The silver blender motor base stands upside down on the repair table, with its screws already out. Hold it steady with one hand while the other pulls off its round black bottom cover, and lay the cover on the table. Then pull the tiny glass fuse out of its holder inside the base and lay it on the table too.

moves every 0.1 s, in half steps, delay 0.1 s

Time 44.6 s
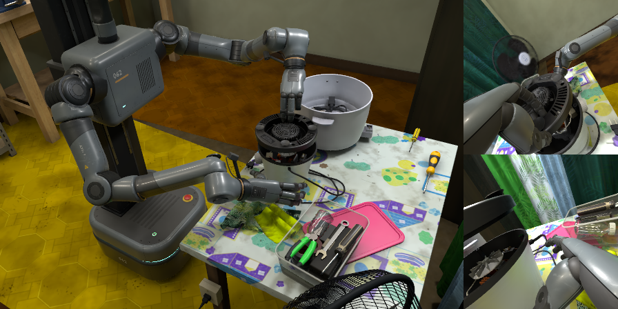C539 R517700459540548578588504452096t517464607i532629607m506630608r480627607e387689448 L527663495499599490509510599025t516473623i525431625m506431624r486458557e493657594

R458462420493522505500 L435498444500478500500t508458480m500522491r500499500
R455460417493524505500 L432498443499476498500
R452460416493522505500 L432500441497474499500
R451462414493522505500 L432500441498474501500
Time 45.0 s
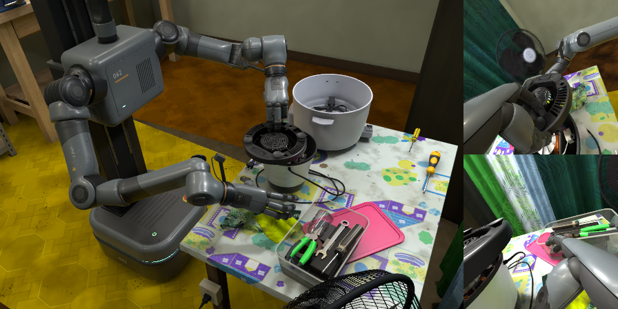C539 R508692440551553568578505438096t516463606i532630606m506631608r480630604e378688443 L513664483501599490492510599025t517473623i526431625m506431624r486457556e493659589

R452464416493518505500 L432502441498476501500
R450464416495516504500e463476472 L432508441500478500500
R450464416496516506500 L430514442500480500500
R450466416496516506500 L430520442497480499500
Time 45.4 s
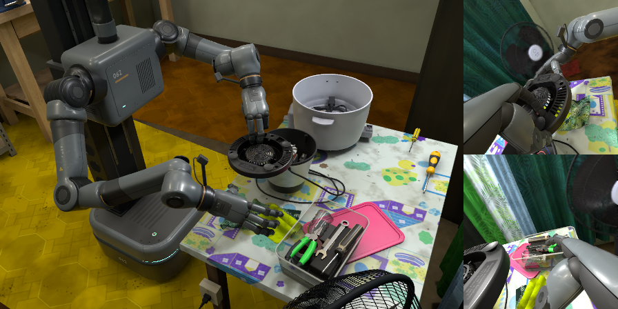C539 R498684421557558558569505427096t516463606i532630606m506631607r480630604e370683438 L498665470502600490474510596025t517473623i526431625m506431624r486457556e492660577

R451464418495514504500 L430524442497480499500
R450464416495514504500 L428528442500480500500
R449464415496514506500 L431530443500482500500
R450466416496514506500 L436534446499484498500e477506442
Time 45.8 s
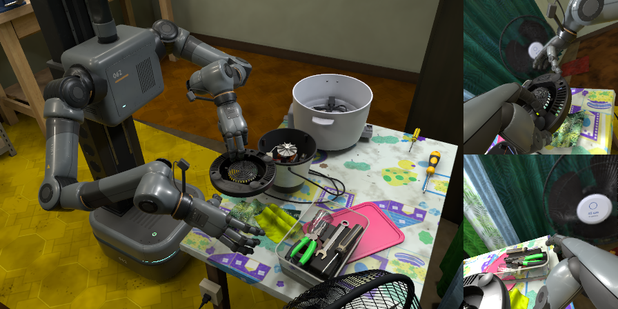C539 R487676402561562549560505420096t516463606i532630606m506631607r480630604e364678433 L482671457504600491460510591025t517473623i526431625m506431624r486457556e488663563

R456468427495514504500 L448546456497486499500e478508455
R463474439497512503500 L461562466498490501500
R475482458497508503500 L476576477
R484488476 L486586486
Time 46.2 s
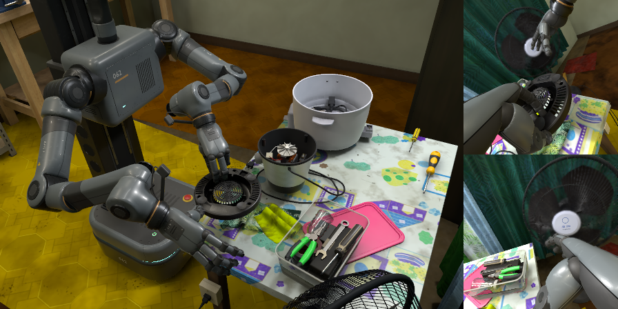C539 R479671388564565542552504415096t516463606i532630606m506631607r480630604e362674431 L472680448505599491452510587025t517473623i526431625m506431624r486457556e484665557

R494496490500502500500 L492590490
R499498496500502500500 L495586493
R500500500 L496574495
L497558497e491516504
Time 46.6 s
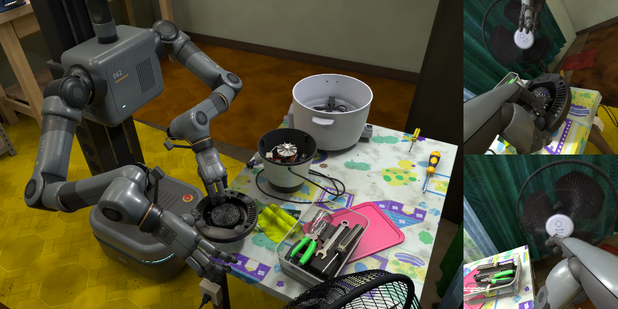C539 R477669384564565540551504414096t516463606i532630606m506631607r480630604e361673430 L470700445505599491452510587025t517473623i526431625m506431624r486457556e480673558

L497542499
L500526500
L500516500
L500512500
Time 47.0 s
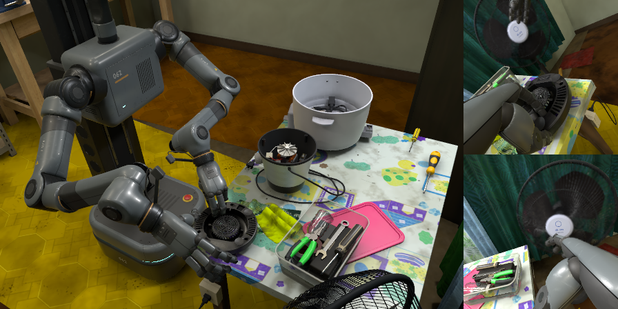C539 R477670385564566540550504414096t516463606i532630606m506631607r480630604e361673430 L470710445505599491452510587025t517473623i526431625m506432624r486457556e478675559

L500508500
Lt505467487i498518495m500516494
Lt502488497i499506498m500506498
Lt500501500i500499500m500499500
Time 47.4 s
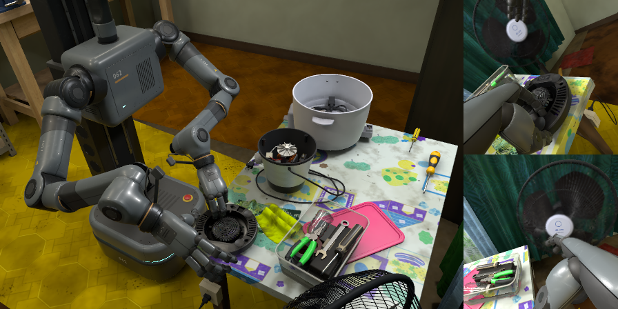C539 R477669385564566540550504414096t516463606i532630606m506631607r480630604e361673430 L470712445505599491452511587025t517473623i526431625m506431624r486457556e477676559

Lt500501500i500499500
Lt500501500i500498500m500498500
Lt500501500i500498500m500498500
Lt500505500i500495500m500495500r500501502
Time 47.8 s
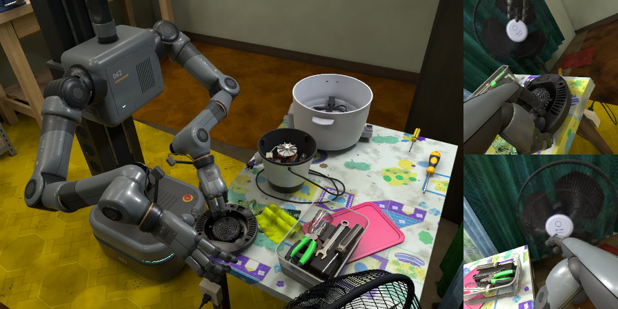C539 R477669385564566540550504414096t516463606i532630606m506631607r480630604e361673430 L470712445505599490452511587030t518476624i526429625m506430624r486457556e477676559

Lt499506500m500494500r500501505
Lt499504500i500498500r500501505
Lt500501500i500501500m500496500r500501505
Lt500499500i500502500r500501505
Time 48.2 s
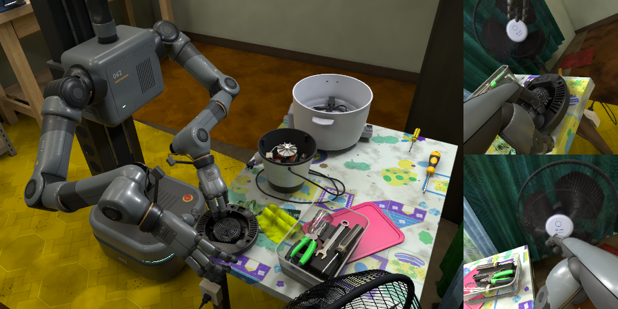C539 R477670385564566540550504414096t516463606i532630606m506631607r480630604e361673430 L470712445505599490452511587039t517481623i526425625m506425624r487458562e477676559

L499500503i500503500r500501504
Lm500498501r500501503
Lr500501502
Li500503499m500499501
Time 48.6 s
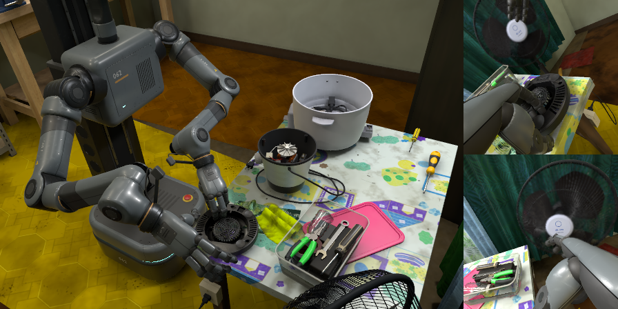C539 R477669385564566540550504414096t516463606i532630606m506631607r480630604e361673430 L470712445505599490452511587038t517480624i526425625m506424624r487460566e477676559

L500494500
L498486501
L499472503i500503500
L501458502
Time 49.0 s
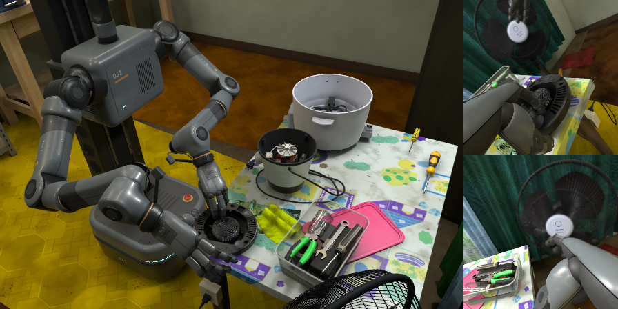C539 R477670385564566540550504414096t516463606i532630606m506631607r480630604e361673430 L470708445505599490452511587037t517480624i526428624m506424625r487460567e478676559

L500450500i500500501m500502500
L500450500i500499500m500503499
L500458500
L500472500i500499500m500502500
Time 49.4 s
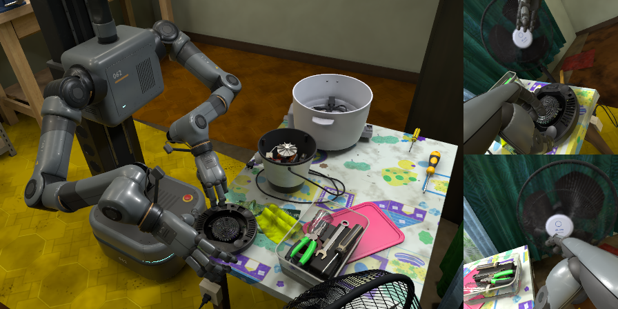C539 R477669385564565540550504414096t516463606i532630606m506631607r480630604e361673430 L470698445505599490452511587036t517480624i526428625m506426624r487460567e479673557

hold
L499496498
hold
hold
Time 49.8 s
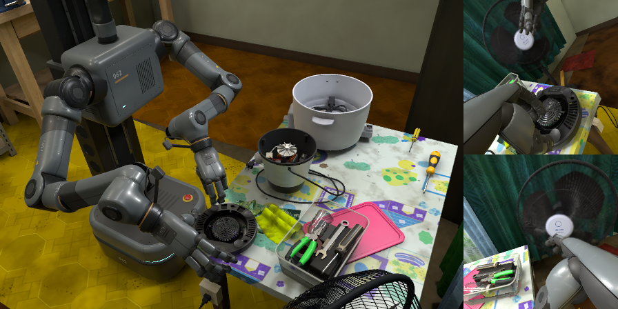C539 R477670385564566540550504414096t516463606i532630606m506631607r480630604e361673430 L470697445505599491452511587036t517480624i526427625m506427625r487460567e480672557

hold
Lt500503501i501495501m500504498
Lt499513502i501485502m500517487
Lt500525500i503474500m500527470
Lt500528498i502474498m500525461
Lt501522497i502482497m500513467
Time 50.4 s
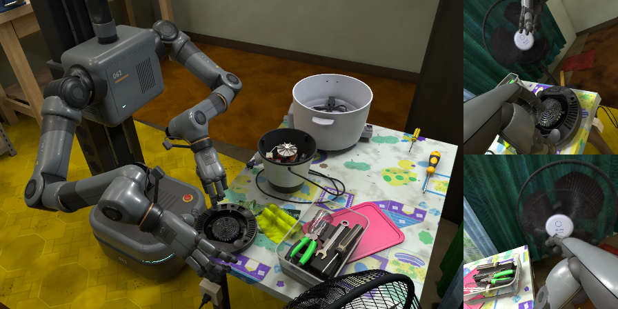C539 R477670385564566540550504414096t516463606i532630606m506631607r480630604e361673430 L470697445505599490452511587046t516491625i527413627m506443612r487460567e480672557

Lm500504481
Lm500501492
Lm500500495
Lt500498501
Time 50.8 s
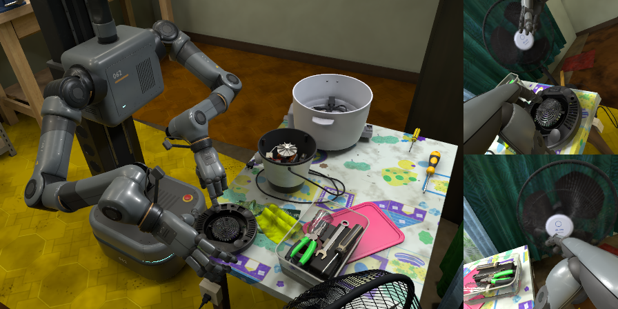C539 R477669385564566540550504414096t516463606i532630606m506631607r480630604e361673430 L470697445505599490452511587070t517513622i529395624m506457578r487460567e480672557

L501494502t499487502i499506501
L503486501t500483500i499511501e507488497
L504470500t500485497i499511501
L509454501t500489492i499512497
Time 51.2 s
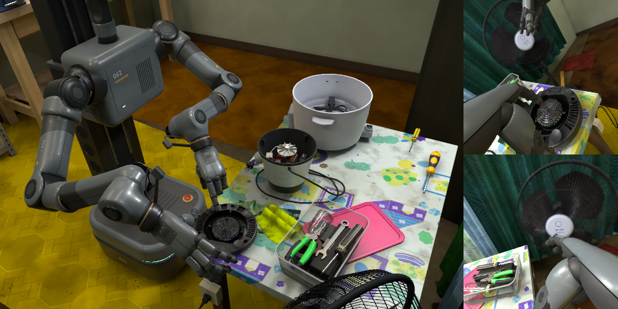C539 R477670385564566540550504414096t516463606i532630606m506631607r480630604e361673430 L470694445505599490452511587052t517499623i528403625m506456575r487460567e481670557

L513438501t500489486i499512491
L513424501t500489487i499512486
L519424503502502499500t500489491i499511487
L529432508501504497500t500490497i499510492
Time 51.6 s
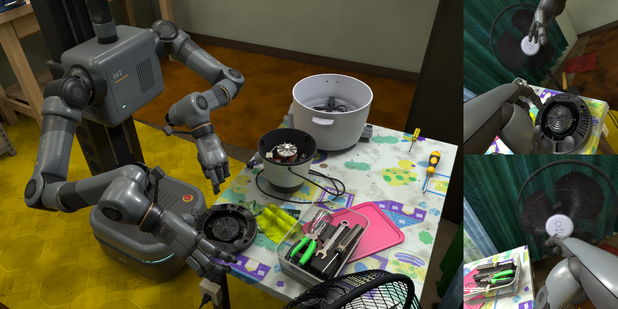C539 R477669385564566540550504414096t516463606i532630606m506631607r480630604e361673430 L473680445505599490452511587030t517485609i527420614m506456575r487460567e483664554

L542446514502510495500t500494499i499510497
L554458522502516495500t500496500i499506499
L565470528502522495500i500505500
L570478531503524492500i500503500e526478546
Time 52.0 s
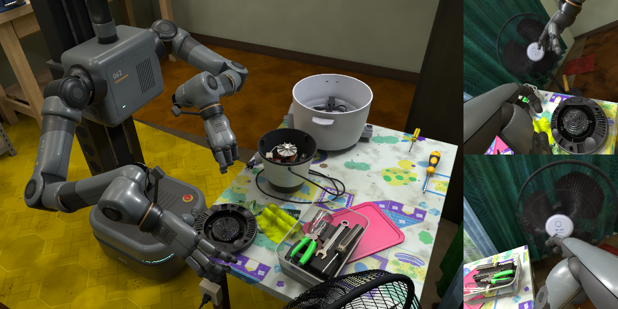C539 R477670385564565540550504414096t516463606i532630606m506631607r480630604e361673430 L483669449507599491461511591018t517478608i526430609m506456575r487460567e488659559

L573482532503526490500t500499500
L573482534503526492500t500498500
L573486534503524492500t500499499i500503499m500500499
L573488532503524492500t500494498i499507497m500500497r500500498
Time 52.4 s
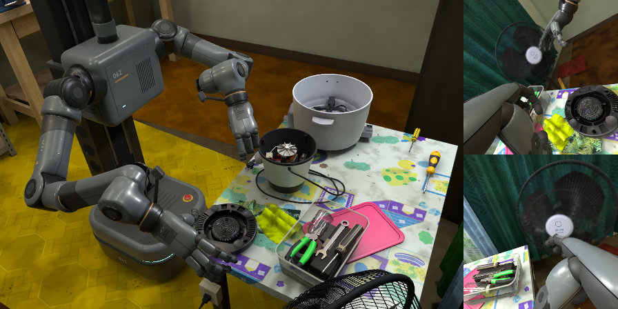C539 R477669385564566540550504414096t516463606i532630606m506631607r480630604e361673430 L499665456512599492480510597014t517476608i526432609m506456575r487460567e493654568

L572494530503524492500t500499499i500502499m500500499r500499500
L571498528502522493500t500500501i500498501m500500501
L569504529502520495500t500502501r500500501
L569508529502520495500
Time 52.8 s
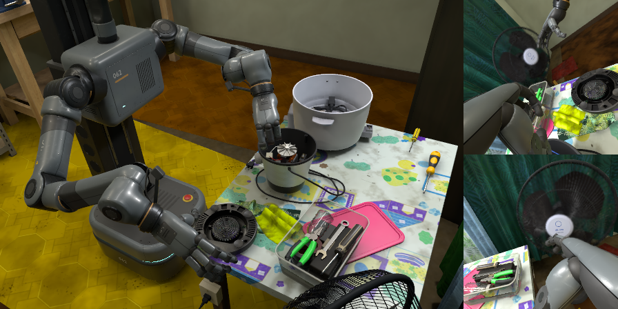C539 R477670385564565540550504414096t516463606i532630606m506631607r480630604e361673430 L515664463516598491498509600011t517474607i526435608m506457575r487459566e495652574

L569510527502520493500
L567510528503520492500
L564512526503518492500
L559514524502518495500
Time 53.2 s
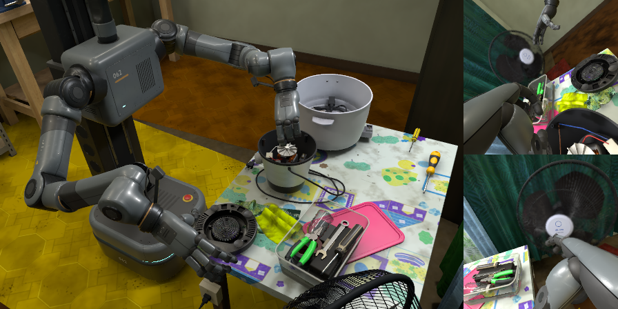C539 R477669385564566540550504414096t516463606i532630606m506631607r480630604e361673430 L530666469520598491513507599013t517474607i526433609m506456575r487460567e495649575

L547522520500514496500
L532530515500508496500
L518538514501504497500
L508542510
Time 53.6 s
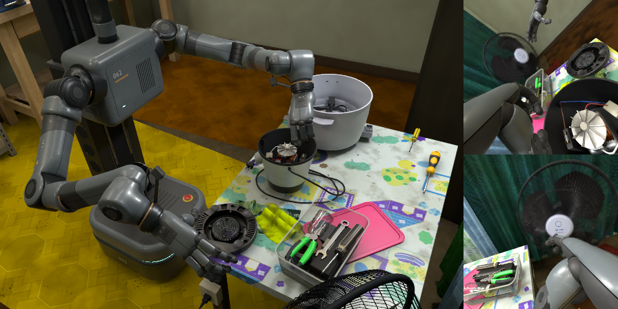C539 R477670385564566540550504414096t516463606i532630606m506631607r480630604e361673430 L539672473522597489522506597013t517474607i526433609m506456575r487460567e495651576

L505542507
L502536506
L501530504
L500522500
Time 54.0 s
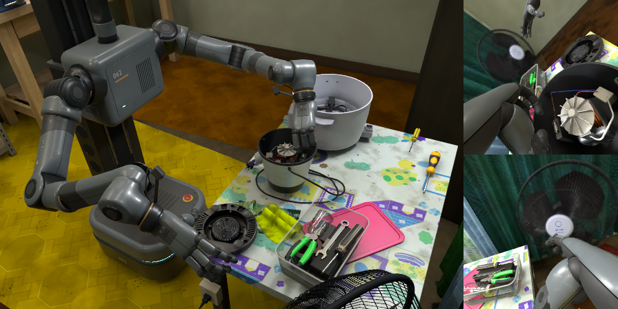C539 R477670385564566540550504414096t516463606i532630606m506631607r480630604e361673430 L540680474522597490523505597013t517474607i526433609m506456575r487460567e495654577

L500514500
L500508500
hold
hold
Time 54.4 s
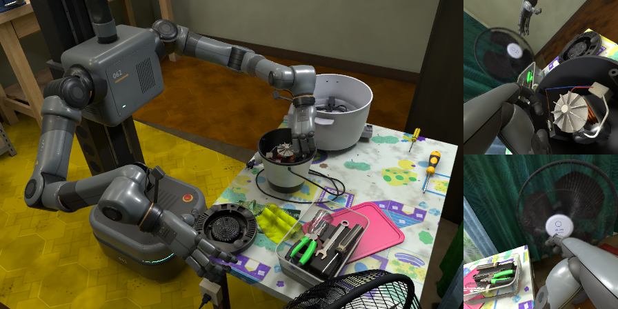C539 R477669385564566540550504414096t516463606i532630606m506631607r480630604e361673430 L540683474522597490523505597013t517474607i526433609m506456575r487460567e494655578

L498500501
L498504501
L501508502500498500500
L500510500
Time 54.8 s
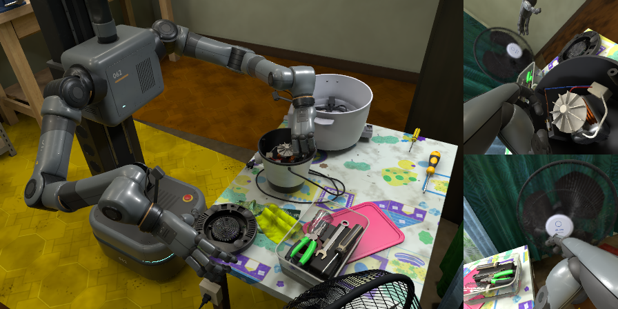C539 R477669385564566540550504414096t516463606i532630606m506631607r480630604e361673430 L540684474522597490522505597013t517474607i526433609m506456575r487460567e494656578

L500512500498498501500
L500512500498498501500
L500510500
L500510500
